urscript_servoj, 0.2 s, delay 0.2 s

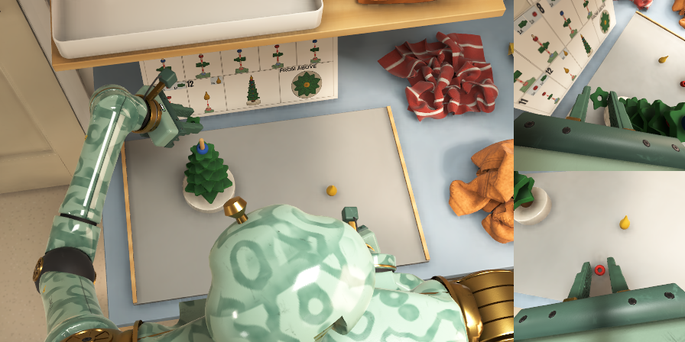R joints -7 33 -44 126 9 -72 60, 322 -133 64, 61 19 -77, 31 -95 1, 27. L joints 42 19 -31 76 86 -87 -23, 567 100 153, 23 -60 -77, -94 -34 -1, 30. Torso joints 386. Base. Camera -66 71 1333, 39 -6 -92, -15 -99 0
servoj([-0.1303, 0.5818, -0.7656, 2.2002, 0.1585, -1.2647, 1.0527]) # right
rq_move(192) # right
servoj([0.7255, 0.3229, -0.5335, 1.3335, 1.5049, -1.5146, -0.3938]) # left
rq_move(185) # left
set_torso([0.386])
set_base([0.000, 0.000, 0.0000])

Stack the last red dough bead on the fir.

servoj([-0.1304, 0.5811, -0.7663, 2.1979, 0.1569, -1.2635, 1.0530]) # right
servoj([0.7344, 0.4278, -0.5499, 1.7347, 1.5254, -1.6781, 0.1068]) # left
rq_move(188) # left
set_base([0.000, 0.000, -0.0001])
